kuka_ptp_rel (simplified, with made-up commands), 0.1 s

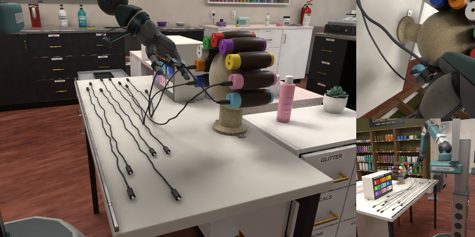R joints 36 41 119 -30 -80, 505 -362 211, 9 -80 -59, 91 32 -28, 50, tips 15 3 125, 15 91 125, 6 44 74. Torso joints 787. Camera 253 -1036 370, 34 87 -36, 93 -36 2

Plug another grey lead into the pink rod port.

PTP_REL {A1 0.58, A2 0.11, A3 0.18, A4 -0.42, A5 3.62}
GRIP(49.5)
